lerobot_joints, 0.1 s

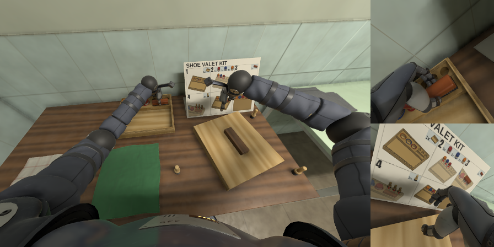R joints 77 38 -79 103 46 -84 73, 598 -150 154, 0 0 -100, 99 -17 0, 55, tips 15 12 124, 24 82 125, 6 82 125, -10 40 66, -22 39 59. L joints 51 20 -38 69 19 -73 38, 710 209 56, 1 0 -100, -98 -20 -1, 28, tips 16 -23 124, 24 -66 125, 7 -66 126, -10 -43 56, -22 -42 50. Torso joints 680. Base. Head 4 52. Camera 125 5 584, 61 4 -79, 7 -100 0
{"right_j1.pos": 77.2, "right_j2.pos": 38.1, "right_j3.pos": -78.9, "right_j4.pos": 102.7, "right_j5.pos": 45.6, "right_j6.pos": -84.2, "right_j7.pos": 73.3, "right_grip.pos": 57, "right_thumb_x.pos": 15.0, "right_thumb_y.pos": 12.1, "right_thumb_z.pos": 124.3, "right_index_x.pos": 24.1, "right_index_y.pos": 81.7, "right_index_z.pos": 125.3, "right_middle_x.pos": 5.9, "right_middle_y.pos": 81.7, "right_middle_z.pos": 125.4, "right_ring_x.pos": -9.6, "right_ring_y.pos": 40.2, "right_ring_z.pos": 66.1, "right_little_x.pos": -21.7, "right_little_y.pos": 38.9, "right_little_z.pos": 59.3, "left_j1.pos": 50.5, "left_j2.pos": 19.5, "left_j3.pos": -37.8, "left_j4.pos": 69.2, "left_j5.pos": 19.0, "left_j6.pos": -73.5, "left_j7.pos": 37.7, "left_grip.pos": 30, "left_thumb_x.pos": 15.9, "left_thumb_y.pos": -22.6, "left_thumb_z.pos": 124.4, "left_index_x.pos": 23.8, "left_index_y.pos": -66.3, "left_index_z.pos": 125.3, "left_middle_x.pos": 7.1, "left_middle_y.pos": -65.8, "left_middle_z.pos": 125.7, "left_ring_x.pos": -10.3, "left_ring_y.pos": -42.9, "left_ring_z.pos": 56.0, "left_little_x.pos": -22.1, "left_little_y.pos": -41.8, "left_little_z.pos": 50.5, "t1.pos": 679.8, "forward.pos": 0.0, "left.pos": 0.0, "turn_left.pos": 0.0, "pan.pos": 4.0, "tilt.pos": 52.0}

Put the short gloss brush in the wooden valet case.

{"right_j1.pos": 77.2, "right_j2.pos": 38.1, "right_j3.pos": -78.9, "right_j4.pos": 102.7, "right_j5.pos": 45.6, "right_j6.pos": -84.2, "right_j7.pos": 73.3, "right_grip.pos": 57, "right_thumb_x.pos": 15.0, "right_thumb_y.pos": 12.3, "right_thumb_z.pos": 124.3, "right_index_x.pos": 24.1, "right_index_y.pos": 81.8, "right_index_z.pos": 125.3, "right_middle_x.pos": 5.9, "right_middle_y.pos": 81.2, "right_middle_z.pos": 125.3, "right_ring_x.pos": -9.6, "right_ring_y.pos": 40.4, "right_ring_z.pos": 65.5, "right_little_x.pos": -21.5, "right_little_y.pos": 38.8, "right_little_z.pos": 59.3, "left_j1.pos": 50.2, "left_j2.pos": 19.4, "left_j3.pos": -37.9, "left_j4.pos": 68.8, "left_j5.pos": 18.7, "left_j6.pos": -72.7, "left_j7.pos": 37.7, "left_grip.pos": 14, "left_thumb_x.pos": 17.2, "left_thumb_y.pos": -46.5, "left_thumb_z.pos": 117.6, "left_index_x.pos": 22.6, "left_index_y.pos": -54.5, "left_index_z.pos": 121.5, "left_middle_x.pos": 6.1, "left_middle_y.pos": -53.0, "left_middle_z.pos": 120.8, "left_ring_x.pos": -10.6, "left_ring_y.pos": -42.3, "left_ring_z.pos": 55.9, "left_little_x.pos": -21.6, "left_little_y.pos": -41.4, "left_little_z.pos": 50.6, "t1.pos": 679.8, "forward.pos": 0.0, "left.pos": 0.0, "turn_left.pos": 0.0, "pan.pos": 4.0, "tilt.pos": 52.0}
